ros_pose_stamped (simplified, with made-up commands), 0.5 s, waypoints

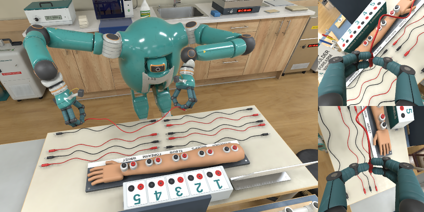R 437 -442 217, 33 25 -91, 91 -36 23, 4, tips 0 -13 130, 12 8 130, -12 10 131. L 510 -28 217, 58 -36 -73, -78 -50 -37, 4, tips 0 12 130, 12 -8 131, -12 -11 131. Base. Camera 1050 -325 780, -70 25 -67, 35 94 -1
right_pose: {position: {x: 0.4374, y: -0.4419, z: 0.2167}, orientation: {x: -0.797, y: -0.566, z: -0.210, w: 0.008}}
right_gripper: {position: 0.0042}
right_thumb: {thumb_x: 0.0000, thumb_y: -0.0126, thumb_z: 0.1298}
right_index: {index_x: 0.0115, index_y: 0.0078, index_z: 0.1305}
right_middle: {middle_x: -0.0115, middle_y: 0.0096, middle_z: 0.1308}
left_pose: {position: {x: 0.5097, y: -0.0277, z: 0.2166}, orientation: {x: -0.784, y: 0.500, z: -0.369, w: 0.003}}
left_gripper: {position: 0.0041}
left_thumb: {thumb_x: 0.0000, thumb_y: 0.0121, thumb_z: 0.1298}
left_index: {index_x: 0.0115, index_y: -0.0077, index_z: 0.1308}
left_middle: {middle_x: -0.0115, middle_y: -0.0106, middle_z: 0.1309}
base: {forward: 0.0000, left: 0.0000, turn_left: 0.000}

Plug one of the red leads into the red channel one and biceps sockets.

right_pose: {position: {x: 0.5174, y: -0.3329, z: 0.2167}, orientation: {x: -0.788, y: -0.526, z: -0.310, w: 0.080}}
right_gripper: {position: 0.0000}
right_thumb: {thumb_x: 0.0000, thumb_y: 0.0022, thumb_z: 0.1194}
right_index: {index_x: 0.0115, index_y: -0.0038, index_z: 0.1234}
right_middle: {middle_x: -0.0115, middle_y: -0.0031, middle_z: 0.1228}
left_pose: {position: {x: 0.5890, y: 0.0475, z: 0.2155}, orientation: {x: -0.785, y: 0.302, z: -0.534, w: -0.085}}
left_gripper: {position: 0.0000}
left_thumb: {thumb_x: 0.0000, thumb_y: -0.0033, thumb_z: 0.1192}
left_index: {index_x: 0.0115, index_y: 0.0043, index_z: 0.1234}
left_middle: {middle_x: -0.0115, middle_y: 0.0034, middle_z: 0.1225}
base: {forward: -0.0006, left: -0.0004, turn_left: 0.000}
